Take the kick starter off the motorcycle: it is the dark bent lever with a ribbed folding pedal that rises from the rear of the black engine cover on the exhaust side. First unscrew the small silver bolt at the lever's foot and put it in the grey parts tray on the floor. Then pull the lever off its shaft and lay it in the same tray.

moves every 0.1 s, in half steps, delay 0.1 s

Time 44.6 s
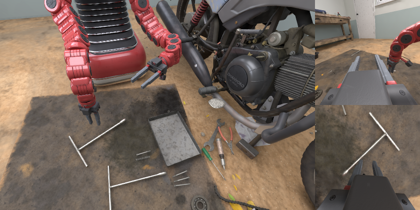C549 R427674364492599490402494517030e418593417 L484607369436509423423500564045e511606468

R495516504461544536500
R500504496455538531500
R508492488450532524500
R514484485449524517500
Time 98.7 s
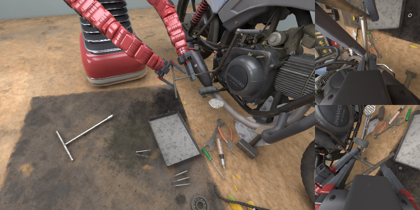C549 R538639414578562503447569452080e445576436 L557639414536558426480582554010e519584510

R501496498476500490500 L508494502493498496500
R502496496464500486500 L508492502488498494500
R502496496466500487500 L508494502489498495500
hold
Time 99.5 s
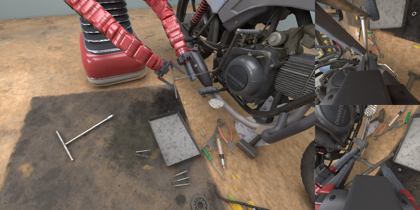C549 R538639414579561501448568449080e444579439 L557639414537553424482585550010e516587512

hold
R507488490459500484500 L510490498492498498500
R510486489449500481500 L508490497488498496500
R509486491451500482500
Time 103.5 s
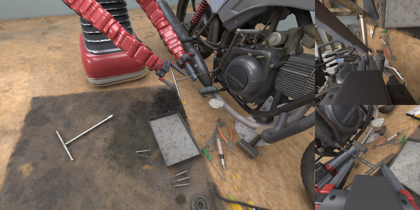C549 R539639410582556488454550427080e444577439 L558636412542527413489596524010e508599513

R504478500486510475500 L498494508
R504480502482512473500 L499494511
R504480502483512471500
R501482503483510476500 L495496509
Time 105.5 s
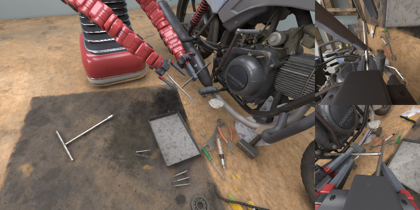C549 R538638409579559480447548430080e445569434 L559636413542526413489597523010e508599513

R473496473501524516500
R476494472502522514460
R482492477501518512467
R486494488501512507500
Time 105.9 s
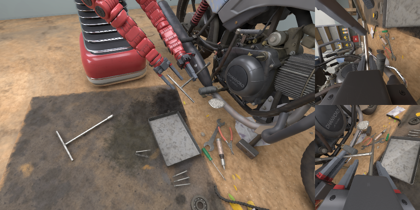C549 R534638404569566470433543439048e453556431 L559636413542526413489597523010e508599513

R493494496500508504500
R496496498
hold
R500498500500500500470
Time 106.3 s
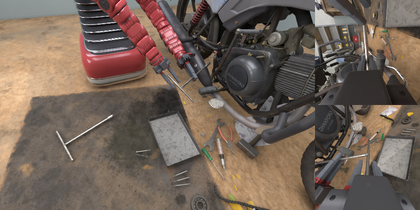C549 R532637402565568467428540443030e457551432 L559636413542526413489597523010e508599513

hold
hold
hold
hold
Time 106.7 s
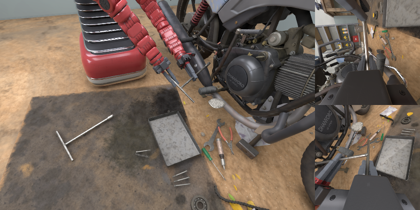C549 R532637402565568467428540443009e457552432 L559636413542526413490597523010e508600513

hold
L500494500500500500510
L500494500500500500507
hold
Re488512496 L499498502
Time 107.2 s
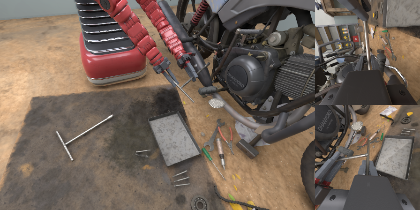C549 R532637402565569467428540443009e457551432 L559636413542526413490597524017e508599513

Re484516496
Re479520498
hold
Re479518501
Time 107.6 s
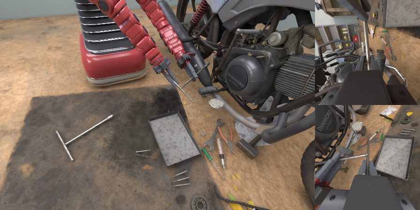C549 R532638402564569467428540443009e455554432 L559636413542526413489597524017e508599513

hold
Re479520502
Re484520501
Re480520503
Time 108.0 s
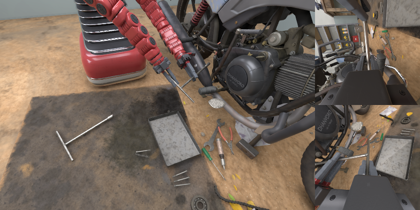C549 R532638402564569466428540444009e453555432 L559636413542526413489597524017e508599513

Re482522504
Re478522507
Re484524505
Re485522508
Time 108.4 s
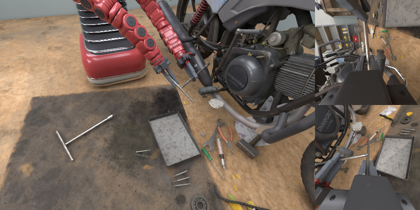C549 R532638402564569467428540444009e450559433 L559636413542526413489597524017e508599513

Re486522511
Re485526512
Re486528515
R500494500e489526517
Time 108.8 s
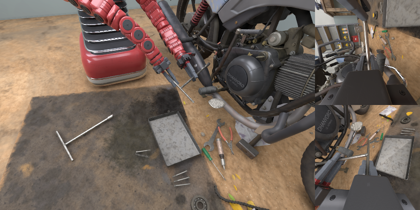C549 R532638402564569466428540444009e447563435 L559636413542526413489597524017e508599513

Re491528522
Re492528525
Re494528529
Re497528532
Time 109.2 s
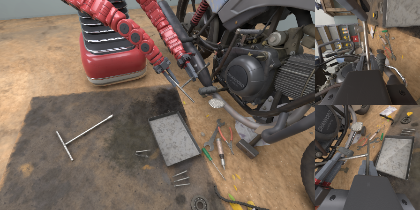C549 R532637402564569467428540444009e446567439 L559636413542526413489597524017e508599513

Re501526534
R496496503502500501500e505520534 L497496501502500501500
R489494508506504505500e510506530 L494498499505500503500
R483492511512510511500 L489498499510500503500
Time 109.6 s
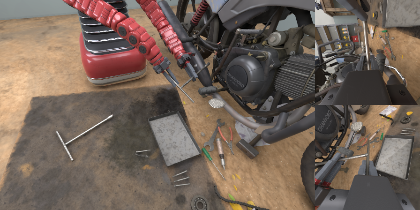C549 R532637402564569467427541444009e446572446 L558636413542527413489596524017e508599513

R481490519517514515500 L487500500513502505500
R478488520520516517500 L484500501517502506500
R476486521523518521500 L479500501520502506500
R475484523525518522500e526470498 L478498500521500506500
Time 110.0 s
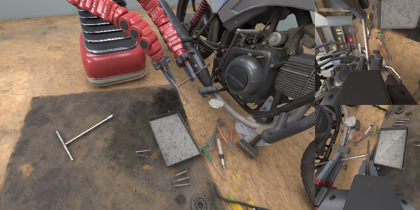C549 R528636405554579470419538456009e449570450 L556636413540536416486593533017e509597514

R475480523527520523500e531468489 L478500500521502506500
R477480527528520524500e531466480 L478500500521502506500
R479478528528522524500 L480502503523502507500
R480476521527520523500 L479502501520500508500
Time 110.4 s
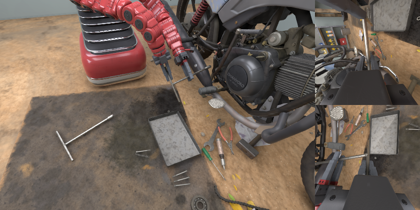C549 R523634409537590479409531473009e454564450 L552637413538549421482587545017e511592513

R483478520524518519500 L479500501519502507500
R485480517522516518500 L483502503517500506500
R486480515520514514500 L486500502516500504500
R488484510513510509500 L488500501512500504500
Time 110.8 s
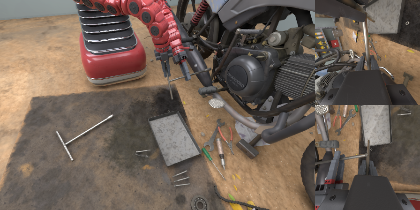C549 R519631413520597491402519489009e461555440 L549638413536560429478580557017e514587510

R495488506507506504500
hold
hold
L499496502500500500483
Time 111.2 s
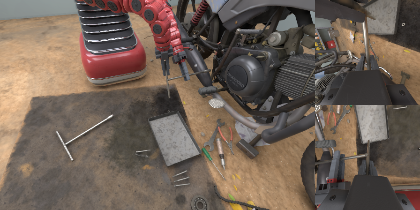C549 R518630414517598493402517493009e462553439 L548638413535563430478578559017e515586509

hold
hold
hold
hold
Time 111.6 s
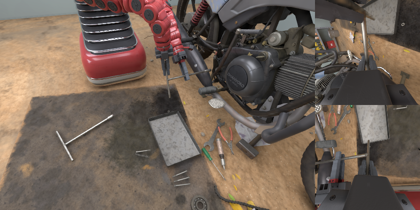C549 R519630414518598493402517493009e462553439 L548638414535563430478578559010e515585509

hold
L498496499
hold
hold
hold
R500496500501500498531
L498496499500500500500
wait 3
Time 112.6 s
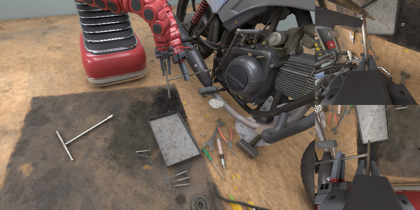C549 R519630414518598493402518493034e462553439 L548638413535563430478578559010e515586509

hold
R498496499500500500520
R496482491
R495466479
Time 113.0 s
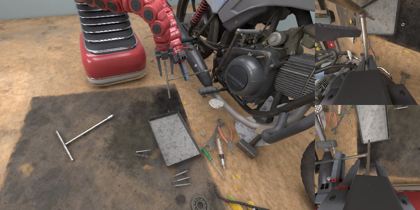C549 R519630414518598493402518493055e462553439 L548638413535563430478578559010e515585509

R491452460496502491500
R490450441490504484520
R490466436488506476500
R492484437483508471500
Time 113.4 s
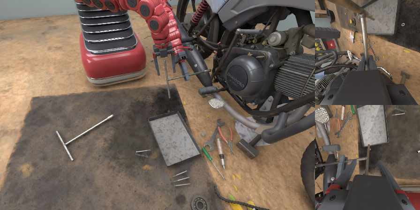C549 R518623408523597491403522493075e459552438 L548638413535563430478578559010e515585509

R492502446482510469500
R492506446482512466500
R491508448482510466500
R492508446479510467500
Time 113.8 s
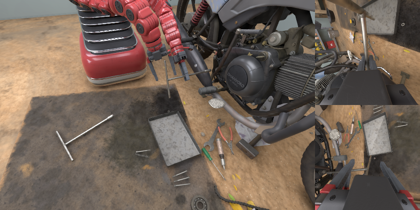C549 R517622397540589480408540496080e452559444 L548638413535563430478578559010e515585509

R492508449479510467500
R491506453481512468500
R492506462484510474500
R496502473489506481500
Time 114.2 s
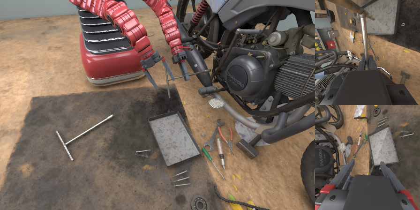C549 R515624387556576467418557495080e447568449 L548638413535563430478578559010e515585509

R498498486494502490500
hold
hold
hold
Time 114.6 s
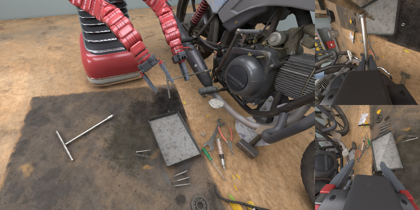C549 R514624383561570462423564495080e445571450 L548638413535563430478578559010e515585509

R499498502
R498498499498502499500
R493502492498508499500
R485504481499514497500e498518504 Le500498500
R475508469497522496500
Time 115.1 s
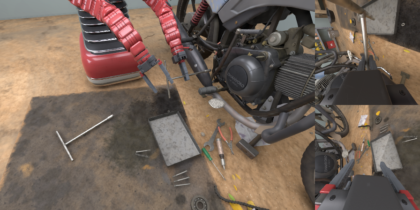C549 R514625382560569460423564496080e445571451 L548638413535563430478578559010e515585509

R464510457496528495500
R453510447493536492500
R445506440490540488500
R442496434486544484500
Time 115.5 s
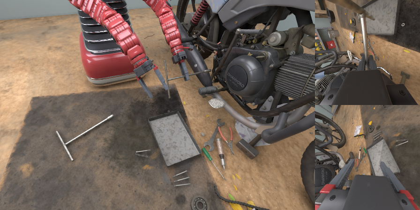C549 R506627373553565445427568511080e443577452 L548638413535563430478578559010e515585509

R438488432483546480500
R437476434478544473500
R442462439474540467500e477548515
R449448447471532460500e472548515
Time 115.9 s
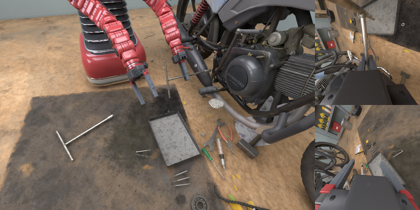C549 R496625362544553427440578520080e441581454 L548638413535563430478578559010e515585509

R462430460466524456500e469548516
R478418477466512451500e465546516
R497408496466500449500e462544512
R514398516466486449500e460540509
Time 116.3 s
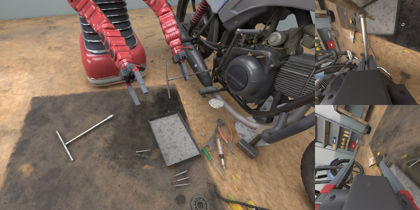C549 R490613355545525414467594510080e436589456 L548638413535563430478578559010e515585509

R537396541466468453500e459534506
R559398569468452461500e456528498
R582416598471436474500e459522488
R597440626473424491500e460514477
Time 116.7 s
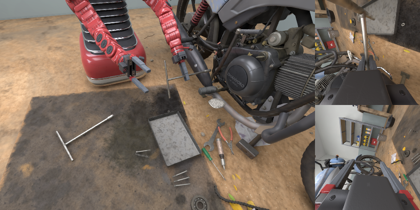C549 R500593365568491427497599485080e427597457 L548638413535563430478578559010e515585509

R599482645478416511500e461508467
R586530648484416532500e466500458
R560574632490424546500e473492452
R529606607496436556500e477486452
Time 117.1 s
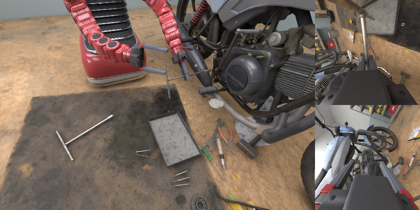C549 R516595390595497469494596472080e421597451 L548638413535563430478578559010e515585509

R499624580500450561500e481484454
R474628554504462563500e483484458
R456620534506472559500e486484461
R447604516506482555500e490484466
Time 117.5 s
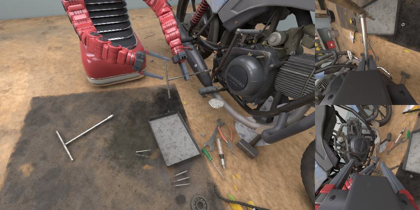C549 R515615401595529493470590469080e418595446 L548638413535563430478578559010e515585509

R447584507505488547500
R453566500503492538500
R463544497502496526500
R477524497501498516500
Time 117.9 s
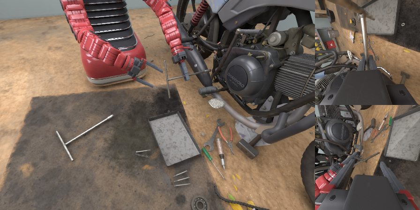C549 R506630403584554500449580469080e416593441 L548638413535563430478578559010e515585509

hold
R497500501501500503500
hold
hold
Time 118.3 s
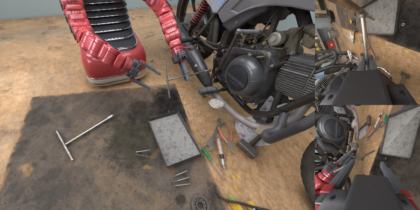C549 R504632402581558501445577469080e416592439 L548638413535563430478578559010e515585509

L509494496497498501500
L519492489496494500500
L531490482493490501500
L540490480492486503500
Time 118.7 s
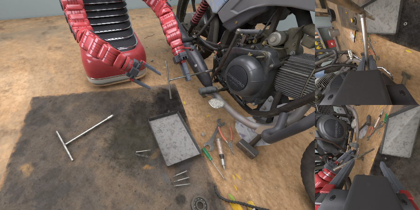C549 R504632402581558501445577469080e416592439 L551638411537561430476579557010e515586507

L539488482494484504500
L531488487495484504500
L520488492498488504500
L514490494499492502500
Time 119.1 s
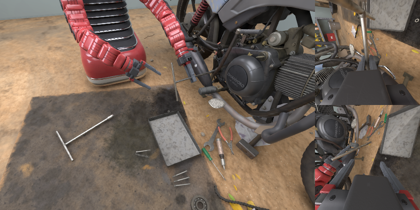C549 R504632402581558501445577469080e416592440 L557637409541560432469580552010e515587503

hold
hold
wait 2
L499494502499500502500
L502496501
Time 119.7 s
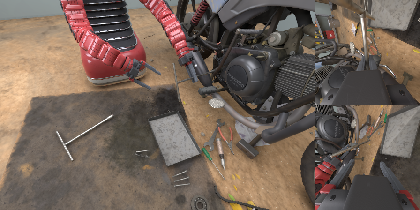C549 R504632402581558501445578469080e416592440 L558636408543560433468580551010e514588501

L504496502
L505496503
L507494504
L507496504
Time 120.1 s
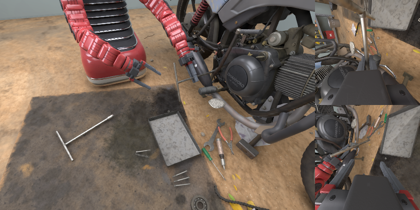C549 R504632402581558501445578469080e416592440 L559636408542561433467580551010e515587501

L507496504
L507496504
L499496502
hold
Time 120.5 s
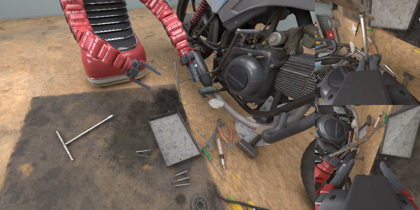C549 R504632402581558501445578469080e416592440 L559636408542561432467580551010e516587501

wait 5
L501496503
L503498504499498497500
L501498507
L500500509
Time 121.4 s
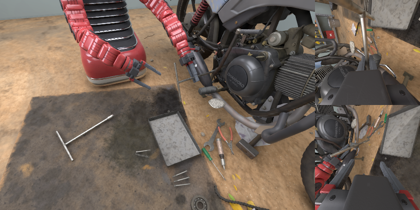C549 R504632402581558501445578469080e416592440 L559636408542560432467580551010e515587502

L501500512
L501500512
L501500512
L501500512
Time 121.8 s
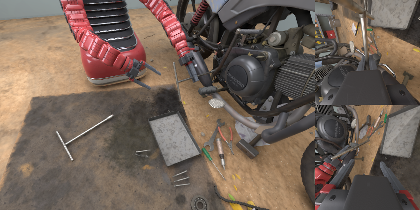C549 R504632402581558501445578469080e416592439 L559637410543560432468580551010e515588503

L495500511500504500500
L493502514501510498500
L491504518502512496500
L492502516502514496500
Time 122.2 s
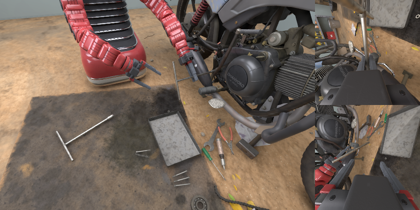C549 R504632402581558501445578469080e416592439 L559637412542560431471580552010e516587505

L494502515502512496500
L499500511501510498500
L503498508499508497500
L505496507e508494506
